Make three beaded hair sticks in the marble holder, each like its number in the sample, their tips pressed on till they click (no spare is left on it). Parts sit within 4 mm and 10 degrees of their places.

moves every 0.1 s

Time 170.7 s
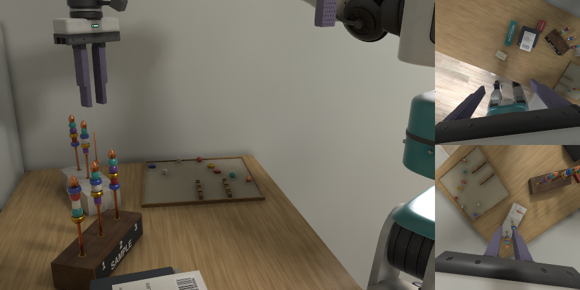C519 R437550472499600500442499418028e510476486 L542505356500600500434500575128e604451316

R527497516500497499500e522506532
R528501516500497499500e523499526
R529507517501498499500e525490520
R531511518500498499500e526486517
R534518521500497499500
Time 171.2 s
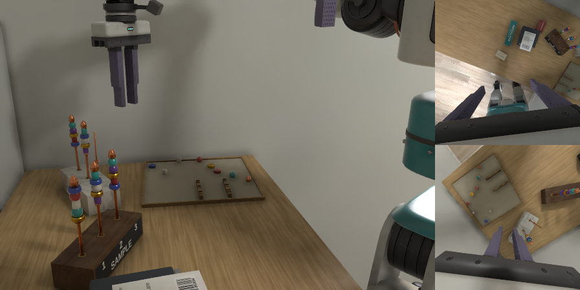C519 R453554481499600500446499416028e524474500 L542505356500600500434500575128e604451316

R536525523500497499500
R538528524500497499500
R538529523500497499500
R538528523500496499500
R538528523501496500500
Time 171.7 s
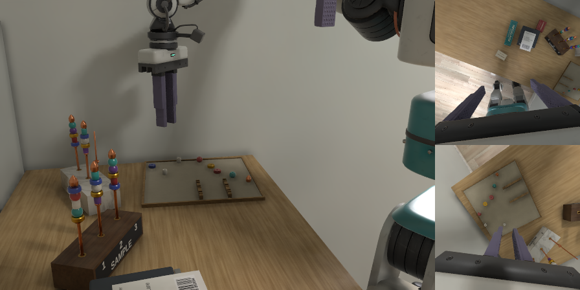C519 R474569494499600500452499412028e538467506 L542505356500600500434500575128e604451316

R538527524501497500500
R538527523500497499500
R537527523500497499500
R536528522500496500500
R529529518500496500500e508506506
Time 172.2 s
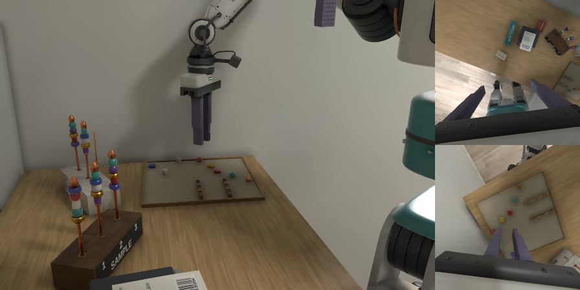C519 R494584506499600500458499409028e547464509 L542505356500600500434500575128e604451316

R520529513e501510506
R511525507501498499500
R504518503
R501509501
hold
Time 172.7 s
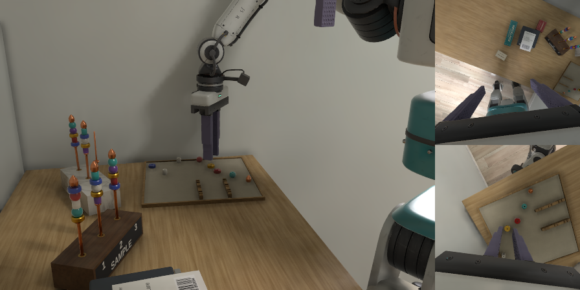C519 R498594508500600500460500408028e545469510 L542505356500600500434500575128e604451316

R500500500
hold
hold
R499504500
R499509500
R499513500
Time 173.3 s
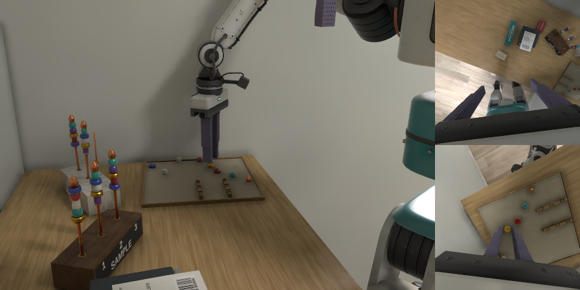C519 R497597508500600500460500408028e544470510 L542505356500600500434500575128e604451316

R500513500
R500510500
R500507500
hold
hold
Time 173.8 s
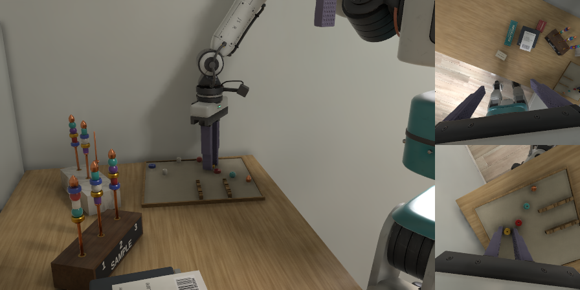C519 R497601508500600500460500408028e541473510 L542505356500600500434500575128e604451316

hold
R500500500500500500486
hold
hold
hold
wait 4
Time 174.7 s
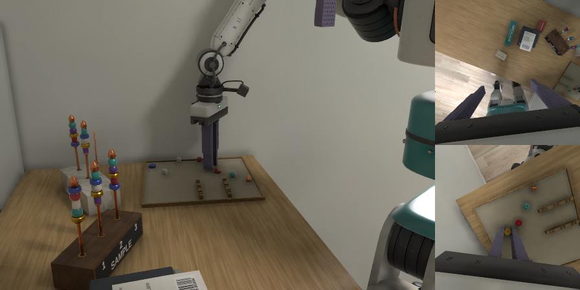C519 R497601508500600500460500408018e541473510 L542505356500600500434500575128e604451316

R500492500
R499482500500499500500
R496472497500498500500
R492466491499498500500
R483466482499497500500e508490498
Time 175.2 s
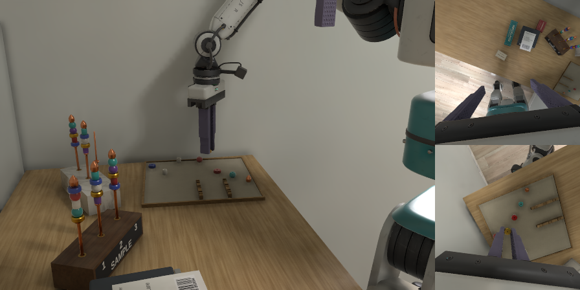C519 R495588506500600500463500407018e546467509 L542505356500600500434500575128e604451316

R474468475500496500500e499496497
R470470471500496500500e492499496
R469471471500497500500e488502496
R469471471500497500500
R469471471499496500500
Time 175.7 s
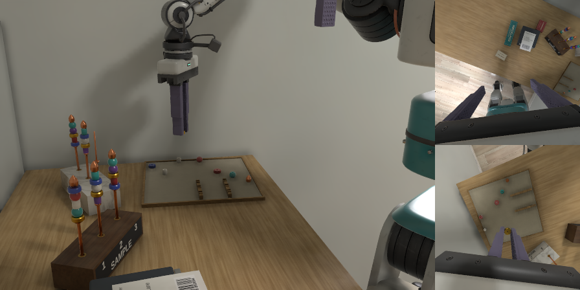C519 R478571490500600501469501405018e542466507 L542505356500600500434500575128e604451316

R470470471499496500500
R472467473500497500500
R475462477500497500500
R477461479500496500500
R473473474500496501500
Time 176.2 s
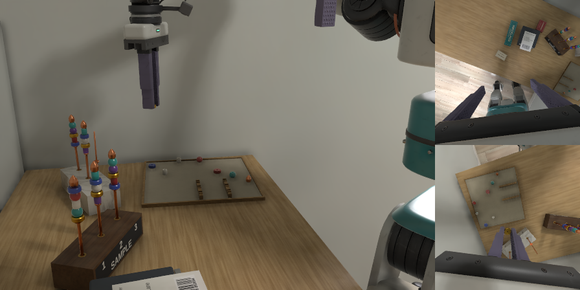C519 R464552477500600501476501403018e533469504 L542505356500600500434500575128e604451316

R468487469500496501500
R469499471499497500500
R473504475499497500500
R476505477
R476505478500498501500
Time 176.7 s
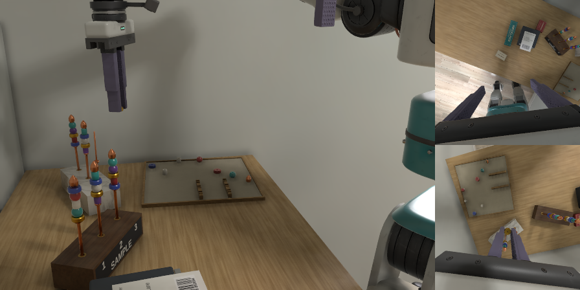C519 R449552463501600500481501402018e517479496 L542505356500600500434500575128e604451316

R475505477500498501500
R479504480499498502500
R484503484499498502500
R491501491
R496500496
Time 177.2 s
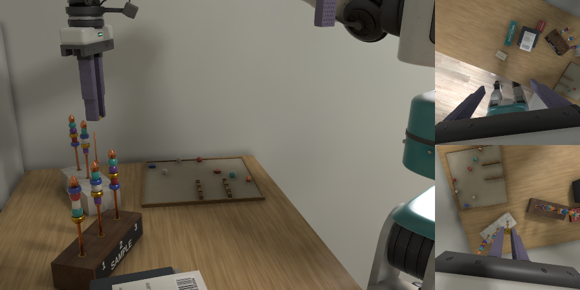C519 R441554455500600500484500401018e509476484 L542505356500600500434500575128e604451316

hold
hold
hold
R500501500
R499503500
R499505500
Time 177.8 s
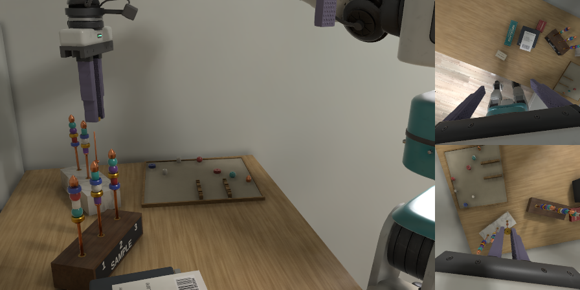C519 R440555455500600500484500401018e509476484 L542505356500600500434500575128e604451316

R498505500
R498505500
R498505500
R499505500
R499504500
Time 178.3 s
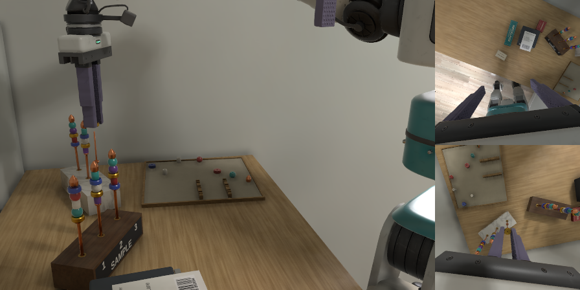C519 R440558455500600500484500401018e508477483 L542505356500600500434500575128e604451316

R499505500
R499505500
R500505500
R500505500
R500505501
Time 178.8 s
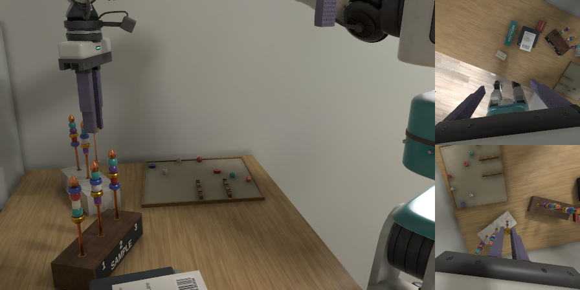C519 R439560455500600500484500401018e508477483 L542505356500600500434500575128e604451316

R500505500
hold
hold
R500500500
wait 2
R500505500
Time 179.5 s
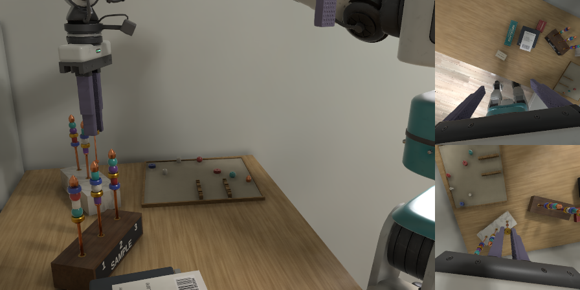C519 R439562455500600500484500401018e507478483 L542505356500600500434500575128e604451316

R499511501
R499517501
R498521500
R498522500
R498520500
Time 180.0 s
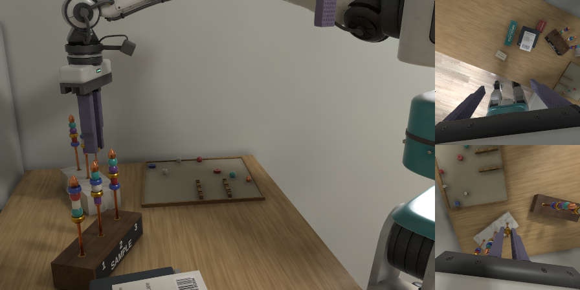C519 R439572455500600500484500401018e505481481 L542505356500600500434500575128e604451316

R499515500
R499510500500500500510
R499505500
hold
hold
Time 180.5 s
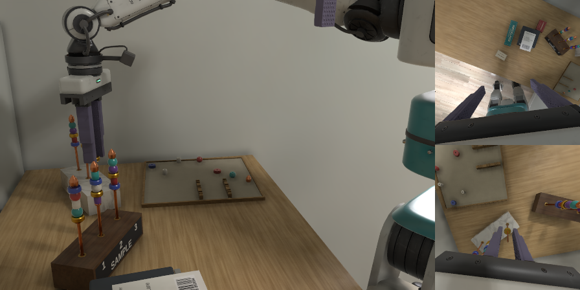C519 R438576455500600500484500401028e504482480 L542505356500600500434500575128e604451316

hold
R501494500
R501486500
R500474500
R500464500500500500496
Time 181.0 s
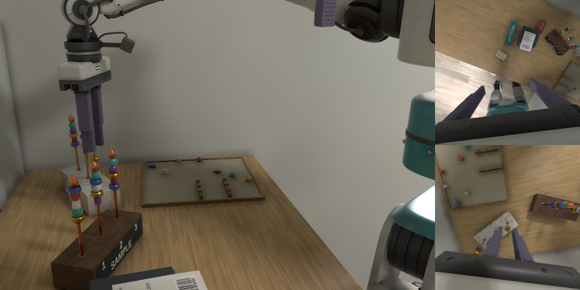C519 R438567455500600500484500401028e505480481 L542505356500600500434500575128e604452316

R505458503500498500500
R513458507500496500500e516492520
R519470510500495500500e516503526
R521486511501494499500e515513526
R522496511501493499500e514518525
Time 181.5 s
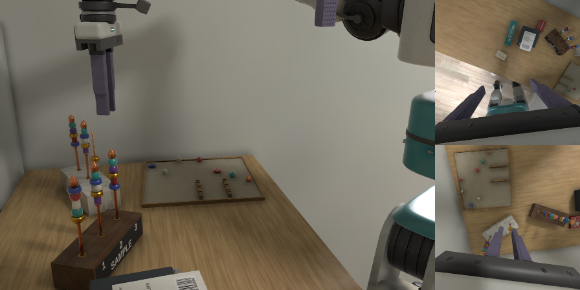C519 R446552460499600500492500400024e513479492 L542505356500600500434500575128e604452316

R521498511500493499500e515517523
R522499510500493499500e516508519
R523503511501493499500e518494515
R524505512501492500500e521478511
R526507513500492499500e524473509
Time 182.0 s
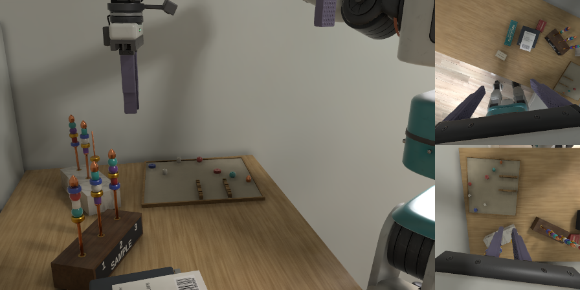C519 R459553465499600500507500400024e523479502 L542505356500600500434500575128e604451316

R531513516500491499500
R536522519500488499500e529476509
R540527520500486499500e530478508
R541527521500486499500
R541527521500487500500
